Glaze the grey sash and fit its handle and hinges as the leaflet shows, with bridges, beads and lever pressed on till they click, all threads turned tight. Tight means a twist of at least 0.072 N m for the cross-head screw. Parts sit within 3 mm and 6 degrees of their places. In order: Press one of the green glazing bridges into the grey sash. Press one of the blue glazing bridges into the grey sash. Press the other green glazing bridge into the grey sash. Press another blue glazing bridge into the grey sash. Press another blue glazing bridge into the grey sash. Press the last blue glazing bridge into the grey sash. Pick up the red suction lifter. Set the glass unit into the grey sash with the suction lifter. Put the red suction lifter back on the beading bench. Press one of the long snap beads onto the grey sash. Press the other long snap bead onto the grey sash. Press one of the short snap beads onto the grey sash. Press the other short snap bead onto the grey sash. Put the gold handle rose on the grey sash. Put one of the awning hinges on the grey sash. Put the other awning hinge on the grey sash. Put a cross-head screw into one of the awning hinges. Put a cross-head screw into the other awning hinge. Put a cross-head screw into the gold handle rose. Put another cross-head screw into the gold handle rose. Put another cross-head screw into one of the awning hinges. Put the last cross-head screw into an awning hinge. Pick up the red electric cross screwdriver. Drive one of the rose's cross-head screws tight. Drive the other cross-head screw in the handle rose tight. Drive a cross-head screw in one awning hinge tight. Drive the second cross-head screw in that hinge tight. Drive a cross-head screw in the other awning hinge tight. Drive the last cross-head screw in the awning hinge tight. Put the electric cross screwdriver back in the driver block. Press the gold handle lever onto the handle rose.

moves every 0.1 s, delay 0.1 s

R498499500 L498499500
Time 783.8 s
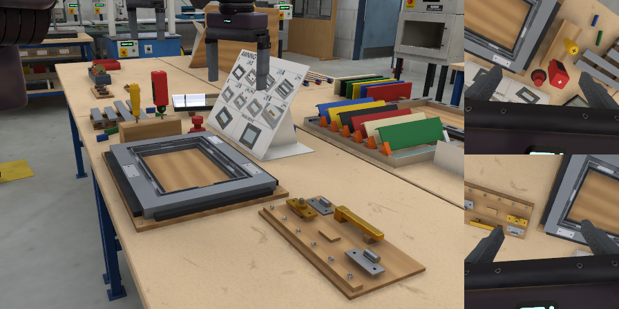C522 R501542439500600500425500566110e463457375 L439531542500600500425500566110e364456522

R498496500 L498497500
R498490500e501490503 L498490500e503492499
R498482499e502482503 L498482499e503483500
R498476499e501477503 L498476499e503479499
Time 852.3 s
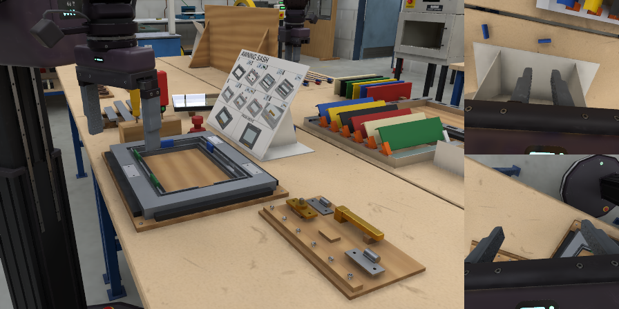C522 R460550384500600500418500557110e400462345 L549559586500600500551500414026e477476574

L501522500500485500500
L504530504500477500500
L506533508500471499500
L506530510500468499500
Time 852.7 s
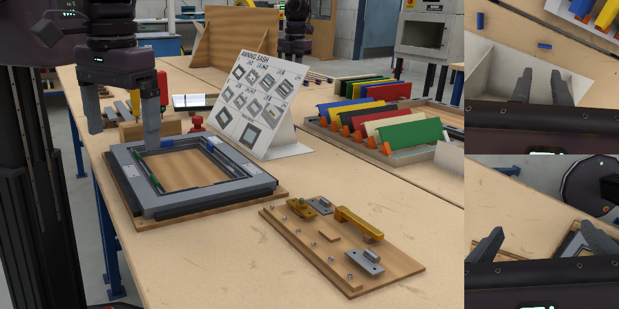C522 R460550384500600500418500557110e400462345 L551570588499600500572500431026e480480572

L506524511500467499500
L507523511500467500500
L507526510500467500500
L505527506500467499500
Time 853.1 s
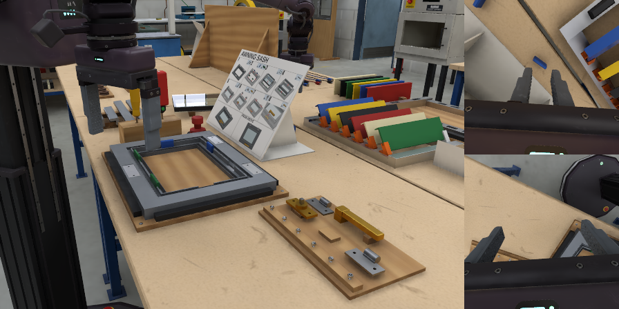C522 R460550384500600500418500557110e400462345 L555583593499600499597500475026e487490565

L502527502501467499500
L497528496501467500500e504526484
L493530489500467500500e499517495
L489528484500468499500e493506510
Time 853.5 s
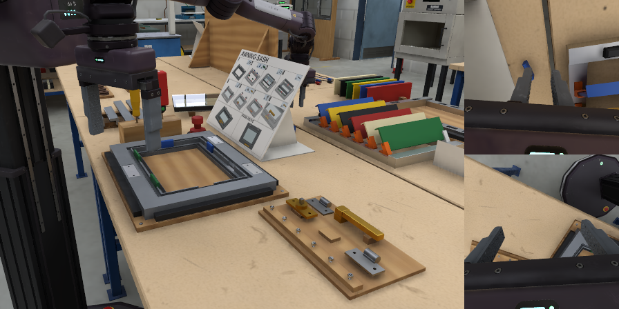C522 R460551384500600500418500557110e400462344 L556596593499600500597501526026e492504555

L487523480500471499500e490501519
L490514483500479500500e491500513
L493508488500487500500
L496503493500493500500
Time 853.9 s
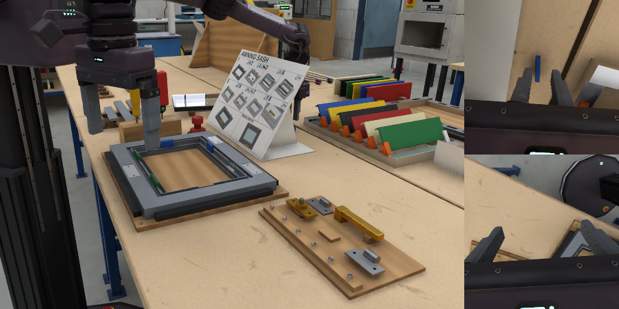C522 R460550384500600500418500557110e400462344 L552606586500600500580500561026e488505561

L497500497500498500500
hold
hold
hold
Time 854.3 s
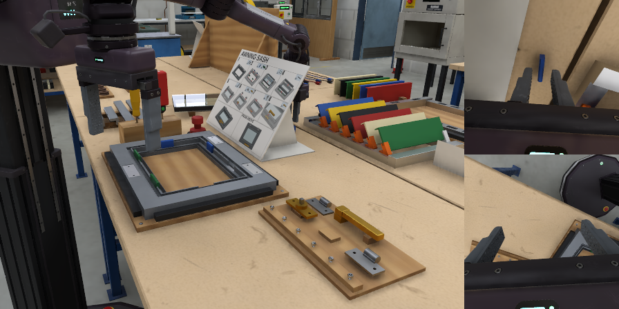C522 R460551384500600500418500557110e400462345 L552607585500600500577500564026e487505562

hold
hold
L497498499
hold
hold
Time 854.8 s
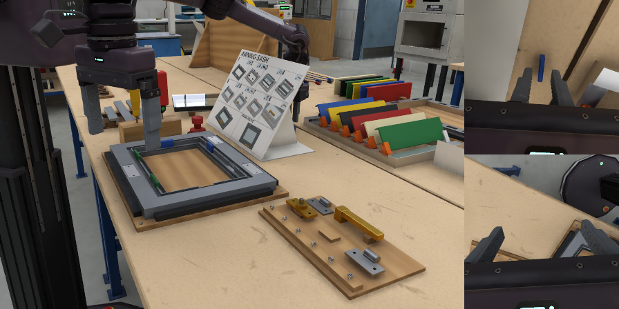C522 R460550384500600500418500557110e400462345 L551607585500600500577500563026e487505563

hold
L498504499
L498508499
L497509499501501500500
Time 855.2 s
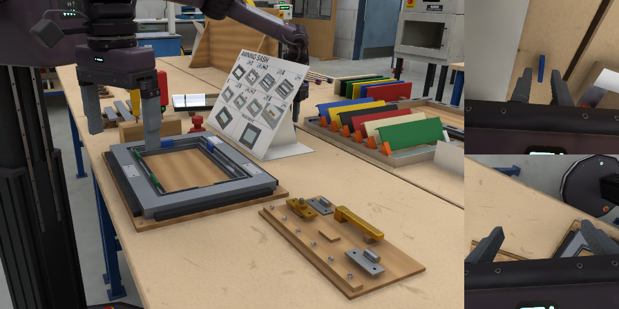C522 R460550384500600500418500557110e400462345 L551607585500600500577500564026e487506562

L498506499
L498502499
hold
L497499499
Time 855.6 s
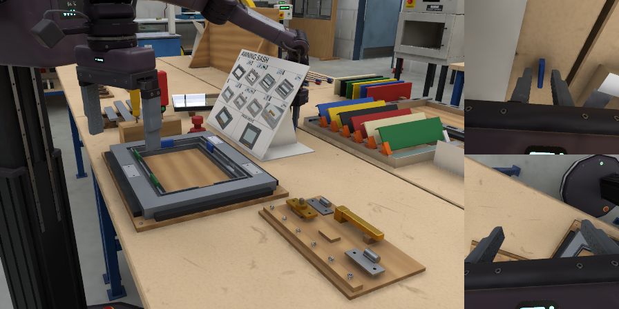C522 R460550384500600500418500557110e400462345 L551611585500600500578500563026e488508560

hold
L498498499500500500474
hold
hold
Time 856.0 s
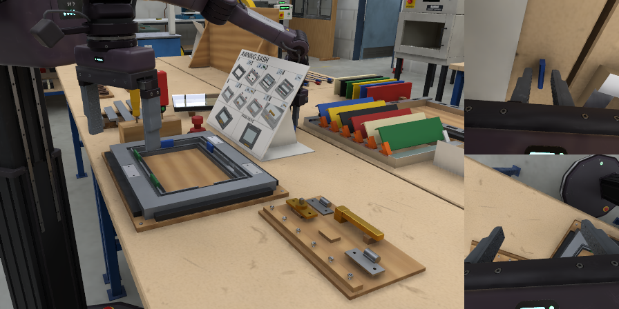C522 R460550384500600500418500557110e400462345 L551611585500600500578500563026e488508560

hold
hold
hold
L497497499
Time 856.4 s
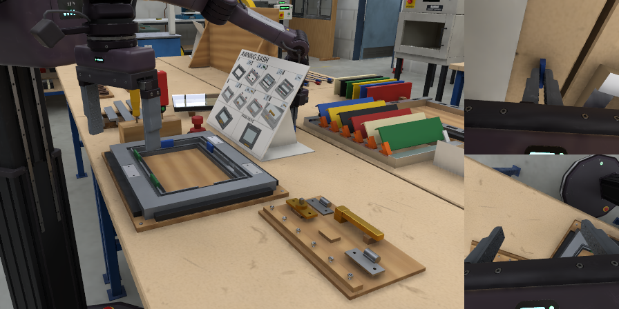C522 R460550384500600500418500557110e400462345 L551611585500600500578500563006e488508560

L497488499
L498477499
L498463499500504500500
L497452499500509500500
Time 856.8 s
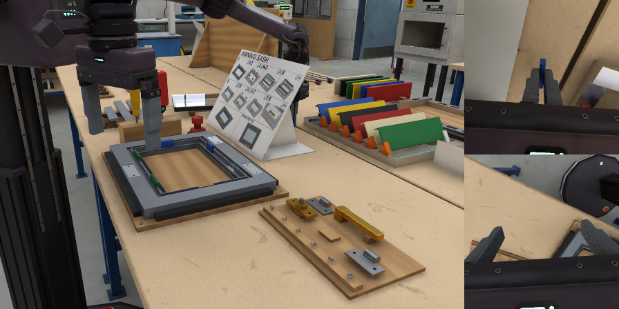C522 R460550384500600500418500557110e400462345 L551604585500600501578500562006e486504563

L497443499500513500500
L497438499500514500500
L498435499500514501500
L498436499500514501500e499472499
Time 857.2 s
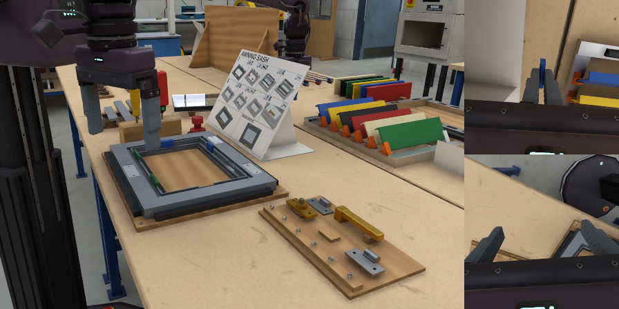C522 R460550384500600500418500557110e400462345 L551578585501600501589499546006e480492573

L499444497500513500500e501465496
L499452496500512500500e504465492
L500453493500512500500e504466489
L503453479500515500500e507463483
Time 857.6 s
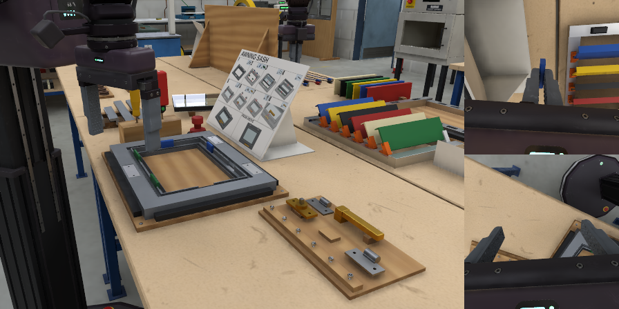C522 R460550384500600500418500557110e400462345 L551555584501600500596500527006e479478573

L508458463500517500500e508466478
L511471448501516500500e512476475
L511486440501514500500
L510494437500513500500
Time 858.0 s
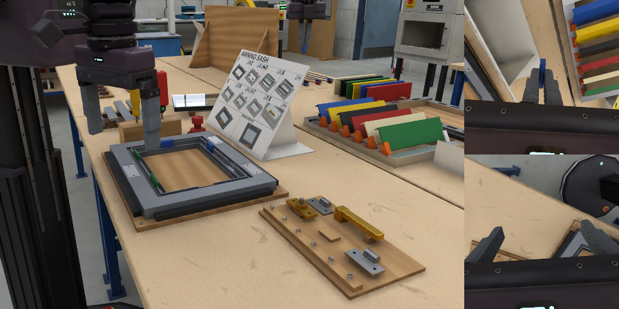C522 R460551384500600500418500557110e400462345 L556540566501600501600499503006e481464566

L506496436499513500500
L499496436499513500500
L491497437499514500500e508492481
L483497438499516500500e505491485
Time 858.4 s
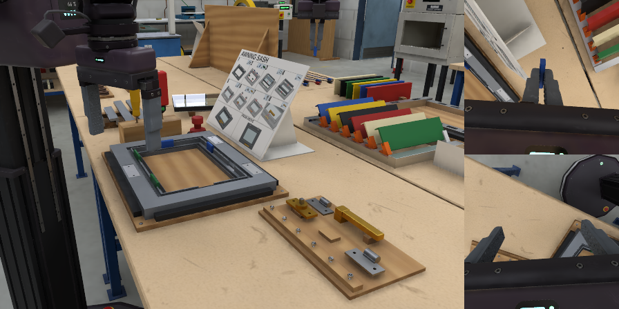C522 R460551384500600500418500557110e400462345 L558538537500600500598500482006e486461557

L477497439499517500500e504493487
L473498441500517500500e503492487
L470499443500516500500e503491485
L468499444499515500500e504492483
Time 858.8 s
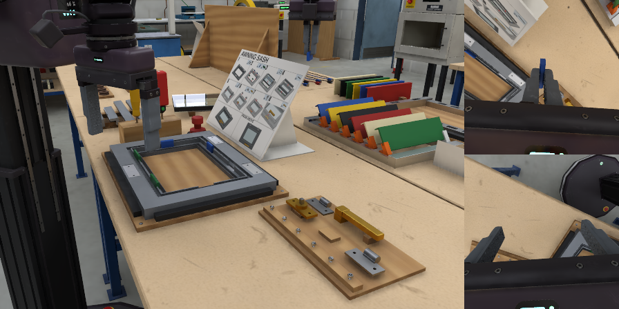C522 R460550384500600500418500557110e400462345 L548538510501600501591500458006e487457552

L467500445499515500500e505494481
L464499447500517500500e505493479
L460500450500518501500e505494479
L454501456499515501500e504496483
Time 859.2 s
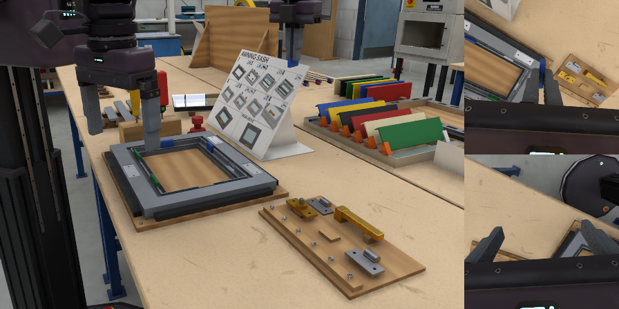C522 R460550384500600500418500557110e400462345 L533538486501600501577500436006e488453545

L449501461499514500500e502496486
L445501468499513500500e502496487
L442503473500513501500e502496487
L440506477500513501500e502497485
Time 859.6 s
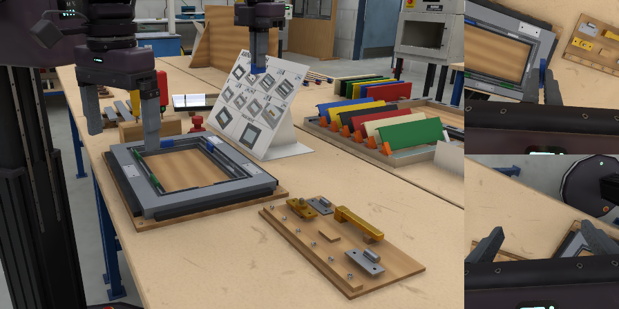C522 R460550384500600500418500557110e400462345 L510539469501600500562500421006e489451539

L442512480500513501500
L451527484499512500500
L463544488499509500500
L480555494
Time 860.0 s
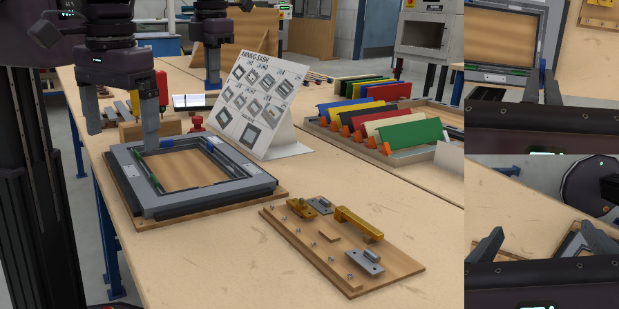C522 R460550384500600500418500557110e400462345 L487548460501600500545500411006e491451531

L493561499500501501500
L499564501
L500563502
L499560502
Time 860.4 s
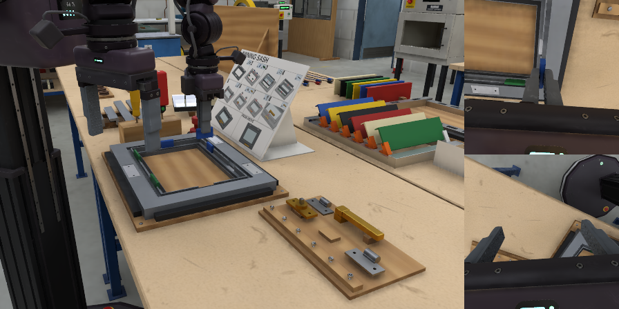C522 R460551384500600500418500557110e400462345 L484576458499600501543501410006e498466521

L499553502
L500539502499500499500
L501524501
L501511502
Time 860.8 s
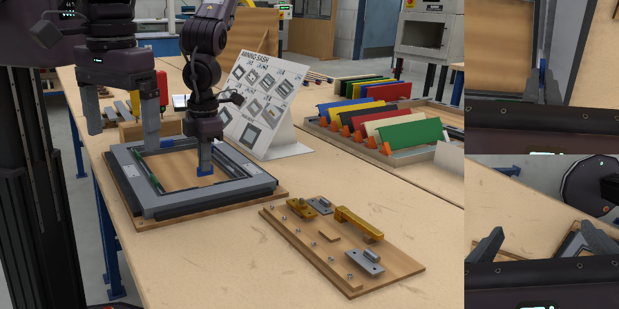C522 R460551384500600500418500557110e400462345 L484596459500600500543500410006e501481515

hold
hold
hold
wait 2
L500500502
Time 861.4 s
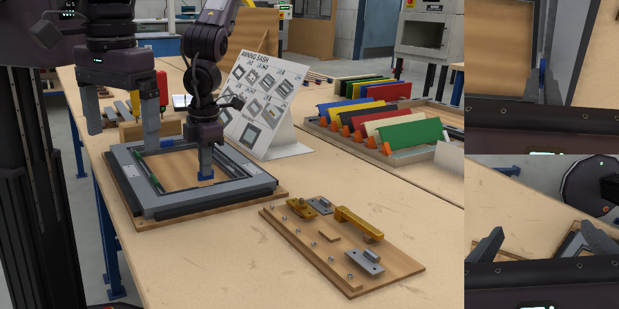C522 R460551384500600500418500557110e400462345 L484598459500600500543500410006e502483515

L501500503
hold
hold
L500500501500500499500
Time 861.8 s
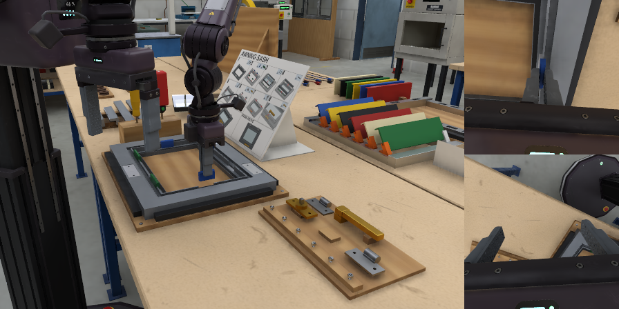C522 R460551384500600500418500557110e400462345 L484598459500600500543500410006e502483515

L499503501502500495500
L498506502504500491500
L498506501504500493500
L498504501502500497500
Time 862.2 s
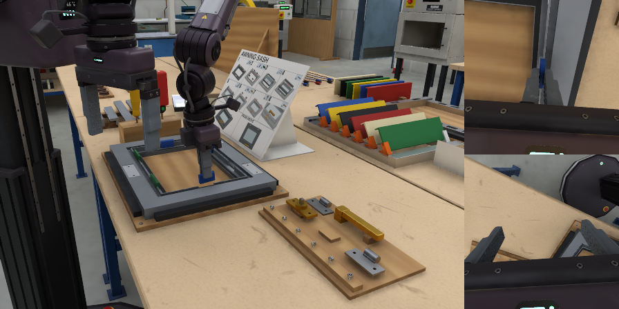C522 R460551384500600500418500557110e400462345 L484600459508600504543500410006e501484511

L498503501
L497501502
L498501501498500504500
L500502501496500508500e503508521
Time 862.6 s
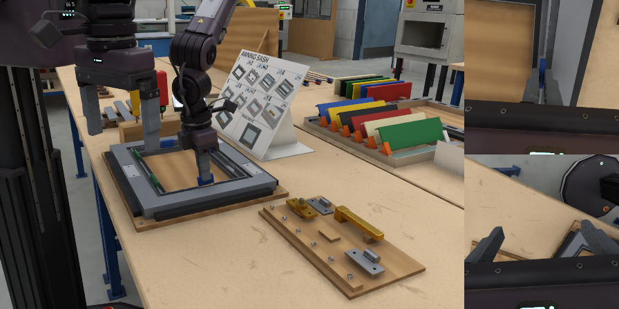C522 R460551384500600500418500557110e400462345 L483601459509600504543500410006e501485508

Re501502500 L501505502496500507500e503514523
L501507502498500504500e502515515
L501507501499500502500e501509506
L500506501
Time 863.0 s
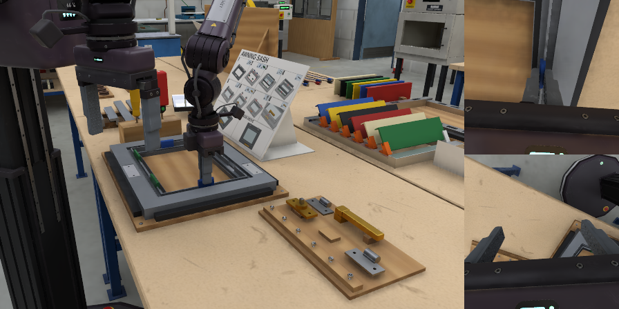C522 R460550384500600500418500557110e400462345 L484604459500600500543500410006e502490516

L500505501
L500506501
L500508501
L500510501
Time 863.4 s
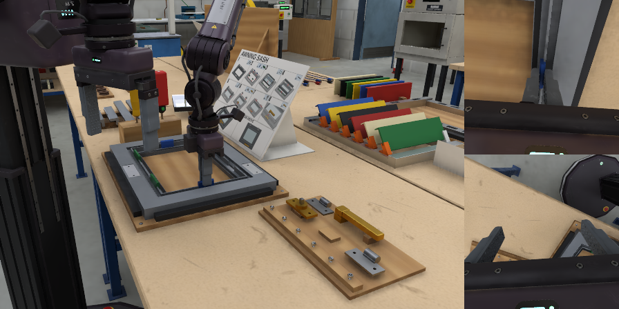C522 R460551384500600500418500557110e400462344 L484605459500600500543500410006e502491516

hold
L501509502
L501506502
L501503502
